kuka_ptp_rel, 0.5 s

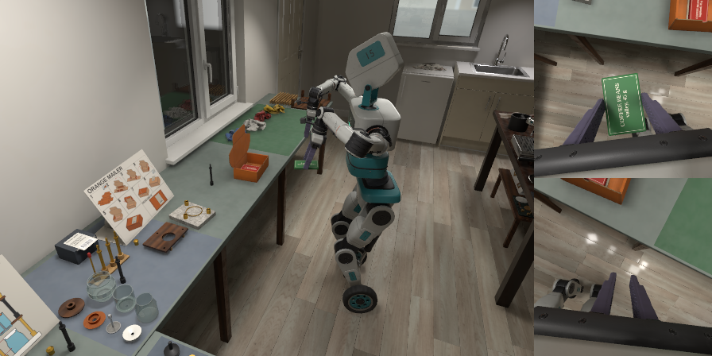R joints 118 68 -106 132 -82 88 -117, 358 -264 211, 13 0 -99, 0 -100 0, 28. L joints 129 59 -105 134 -77 86 -108, 369 219 271, 27 0 -96, 0 -100 0, 74. Torso joints 355. Base. Camera 439 1717 1064, 7 -86 -51, -100 -8 1

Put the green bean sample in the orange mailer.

R: PTP_REL {A1 0.09, A2 0.16, A3 0.07, A4 0.20, A5 0.03, A6 0.08, A7 0.05}
L: PTP_REL {A1 0.11, A2 0.07, A3 0.07, A4 0.17, A5 0.07, A6 0.05, A7 0.11}
L: GRIP(69.5)
SET_base({forward 96.9, left -12.3, turn_left -14.08})
